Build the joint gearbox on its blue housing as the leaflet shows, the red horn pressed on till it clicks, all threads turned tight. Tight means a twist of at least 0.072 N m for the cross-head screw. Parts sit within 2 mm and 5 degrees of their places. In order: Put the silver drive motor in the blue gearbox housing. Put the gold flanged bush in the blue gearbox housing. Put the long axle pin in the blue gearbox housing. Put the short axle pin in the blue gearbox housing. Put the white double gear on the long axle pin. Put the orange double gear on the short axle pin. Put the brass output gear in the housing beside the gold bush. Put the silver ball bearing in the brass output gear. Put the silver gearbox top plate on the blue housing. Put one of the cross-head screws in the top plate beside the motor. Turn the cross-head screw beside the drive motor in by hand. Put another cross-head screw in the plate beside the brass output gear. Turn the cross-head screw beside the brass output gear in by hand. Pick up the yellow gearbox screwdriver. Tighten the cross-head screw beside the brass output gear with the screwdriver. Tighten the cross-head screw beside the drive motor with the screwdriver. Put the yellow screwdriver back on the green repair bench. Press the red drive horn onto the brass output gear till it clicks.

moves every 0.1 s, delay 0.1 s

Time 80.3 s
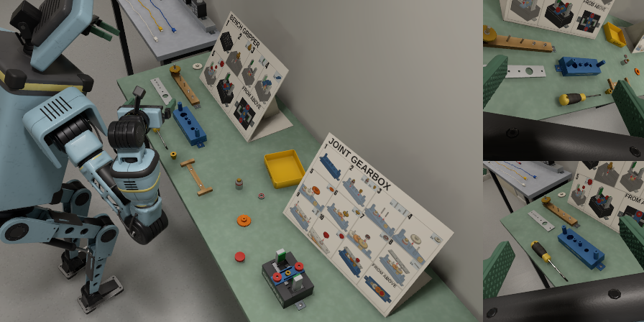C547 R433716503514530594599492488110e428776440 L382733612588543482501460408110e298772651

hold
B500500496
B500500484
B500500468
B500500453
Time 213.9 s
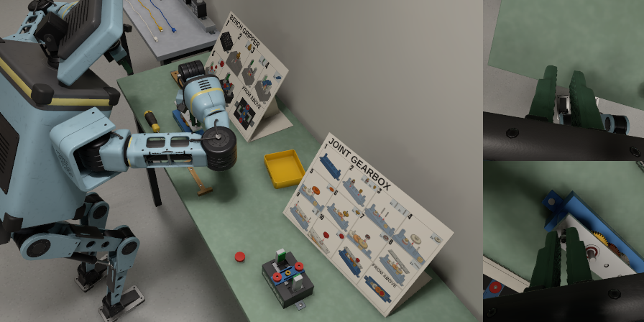C547 R456775543499600502401498513008e480730469 L387771612525595516554500416015e310730647

hold
R500502500
R500505500
R500506500
R500505500500504499500
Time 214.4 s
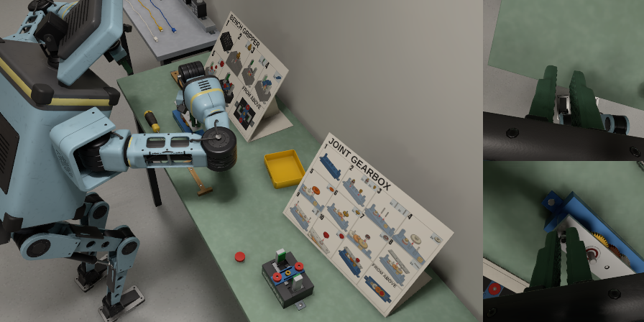C547 R456776543499600502401498513008e480730469 L387771612525595516554500416015e310730647

R500503500500523500500
R501501500500545500500e500497500
R501500500500555501500
R501500500500557501500
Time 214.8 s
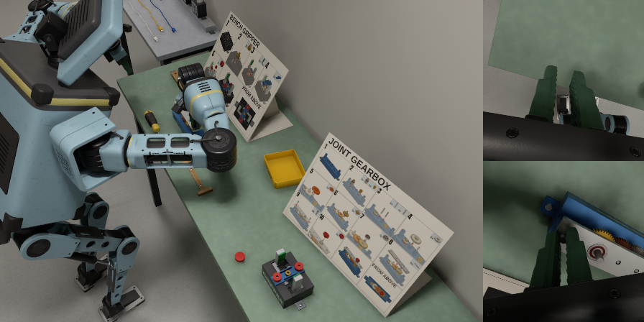C547 R456777543499600502411498545008e480730469 L387771612525595516554500416015e310730647

R501500500500557500500e500498500
R502500500500557500500
R502500500500557501500
R502500499500557501500e500498498
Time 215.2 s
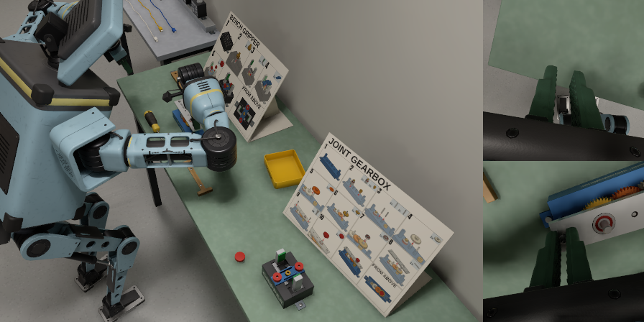C547 R456777543499600503474497597008e480730469 L387771612526595516554500416015e310730647

R502500499500558500500
R502500499499558500500
R502500499499557500500e500497500
R502500499499557500500
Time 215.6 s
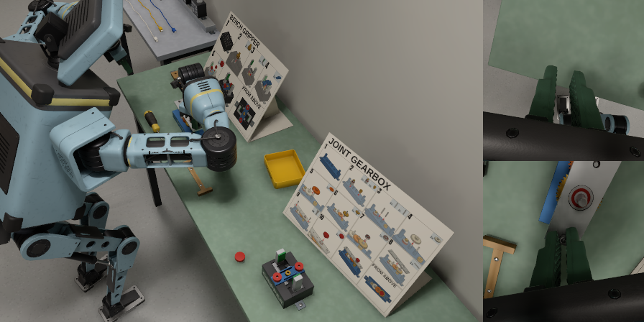C547 R456777543499600503555498583008e480730469 L387771612525595516554500416015e311730647

R501500498499557500500
R501500498499558501500
R501500498499557501500e500496499
R501500498499557500500
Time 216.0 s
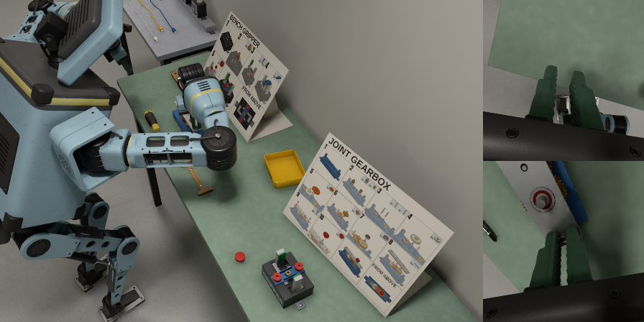C547 R456778543499600503599501513008e480729469 L387771612525595516554500416015e310730647

R501500498499557500500
R500500498499557501500
R500500498499557501500e500497500
R500500498499557501500
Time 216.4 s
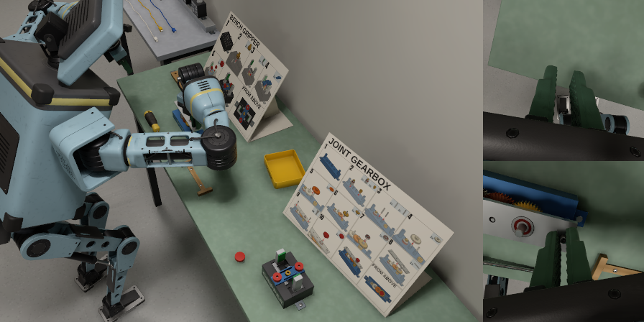C547 R456778543499600503576502435008e480729469 L387771612525595516554500416015e310730647

R500500499499558501500
R500500499499558501500
R500500499500557500500e500497499
R500500499500557500500
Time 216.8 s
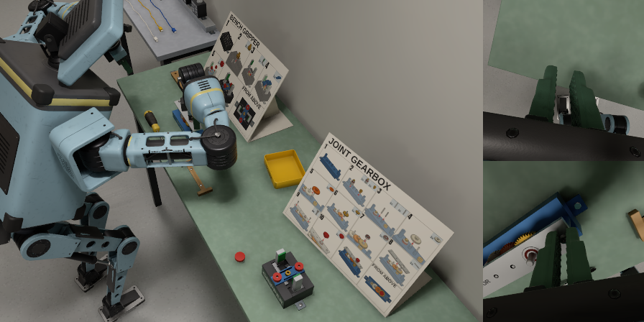C547 R456778543499600503501503400008e480728469 L387771612525595516554500416015e311730647

R500500499500557501500
R500500500500553501500e500498500
R500500500499534501500
hold
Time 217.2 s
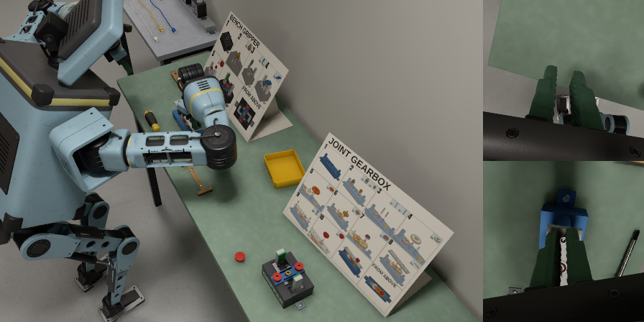C547 R456778543500600503427502432008e480727468 L387771612525595516554500416015e311730647

R500500500500502500500
hold
hold
R500500500500500500510
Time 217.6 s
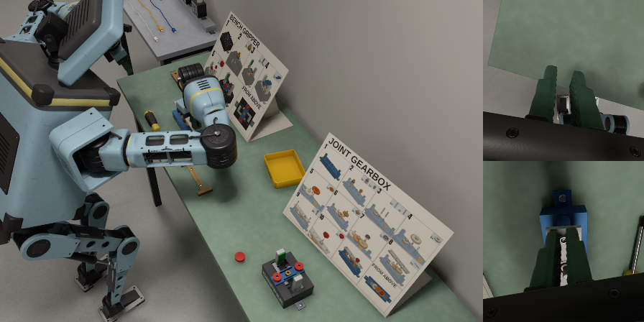C547 R456778543499600502420501440008e480727469 L387771612525595516554500416015e311730647

R500500500500500500506
R500500500500496500500
R500500500500477500500
R500500500500456500500
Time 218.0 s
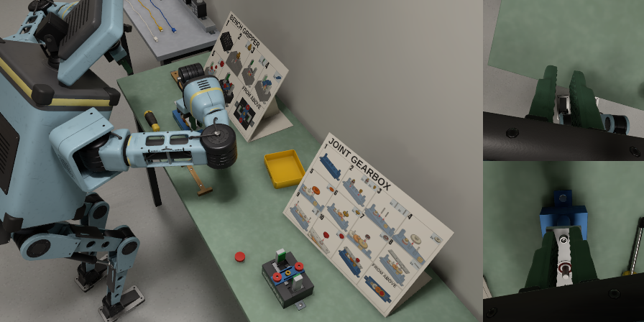C547 R456778543499600502424501435014e480727469 L387771612525595516554500416015e311730647

R500500500500446499500e500499500
R500500500500444499500
R500499500500444499500
R500500500500444500500
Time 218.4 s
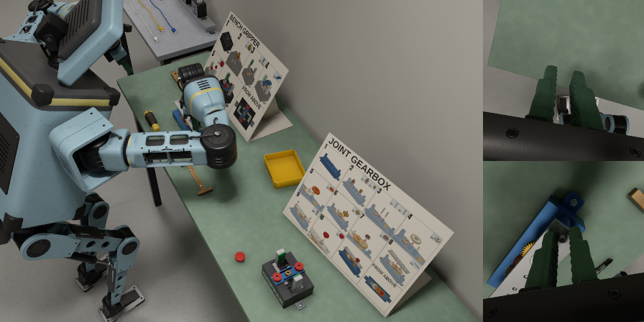C547 R456778543499600502493502400014e480727469 L387771612525595516554500416015e311730647

R500500500501444500500e500500498
R500501500500444500500
R500500500500444499500
R500500501500445499500
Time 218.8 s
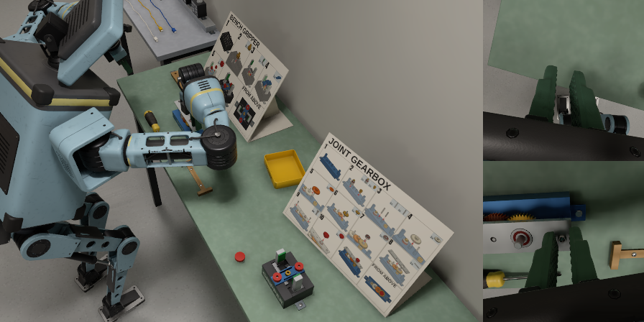C547 R456778543499600502569502427014e480728469 L387771612525595516554500416015e311730647

R500500500500445499500e500499500
R500500500500444500500
R500500500500444500500
R500500500500444500500
